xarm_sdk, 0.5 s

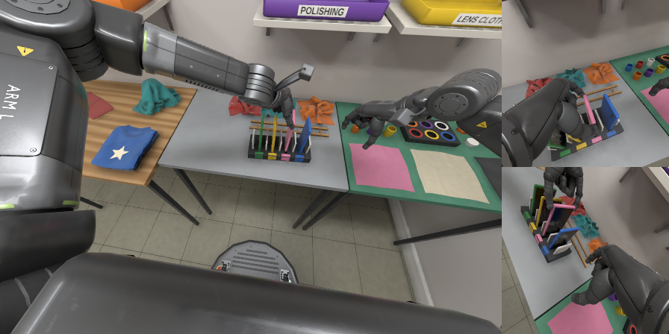R 491 -254 170, 0 0 -100, 83 55 0, 50, tips 15 2 125, 15 91 126, 7 44 74, -10 41 66, -21 39 60. L 538 -62 178, 0 -49 -87, -100 -1 1, 43, tips 14 -7 124, 15 -86 125, 6 -45 63, -10 -43 56, -22 -41 51. Base. Head 8 54. Camera 98 8 555, 52 8 -85, 14 -99 -1
right.set_servo_cartesian([491.3, -253.8, 170.4, 180.0, 0.0, 123.7])
right.set_gripper_position(444)
right.move_thumb(14.6, 2.2, 124.7)
right.move_index(14.6, 91.2, 125.8)
right.move_middle(6.7, 43.5, 73.6)
right.move_ring(-9.6, 40.5, 65.9)
right.move_little(-21.0, 39.4, 59.8)
left.set_servo_cartesian([537.9, -61.6, 178.5, 179.6, -29.3, -89.2])
left.set_gripper_position(382)
left.move_thumb(13.6, -7.2, 124.0)
left.move_index(15.0, -85.9, 125.4)
left.move_middle(6.3, -44.7, 63.0)
left.move_ring(-10.4, -43.0, 56.2)
left.move_little(-21.9, -41.3, 51.0)
base.move(0.0, 0.0, 0.0)
head.move(8.0, 54.0)

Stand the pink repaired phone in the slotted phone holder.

right.set_servo_cartesian([491.2, -253.8, 170.9, 180.0, 0.1, 123.7])
right.set_gripper_position(446)
right.move_thumb(14.7, 1.8, 124.7)
right.move_index(14.6, 91.4, 125.8)
right.move_middle(6.7, 43.6, 73.7)
right.move_ring(-9.6, 40.6, 66.0)
right.move_little(-21.2, 39.4, 59.5)
left.set_servo_cartesian([538.4, -60.8, 175.4, 179.6, -29.3, -89.1])
left.set_gripper_position(248)
left.move_thumb(16.4, -34.8, 120.3)
left.move_index(16.9, -57.9, 121.4)
left.move_middle(6.3, -44.7, 62.9)
left.move_ring(-10.5, -43.3, 56.0)
left.move_little(-21.1, -40.4, 51.6)
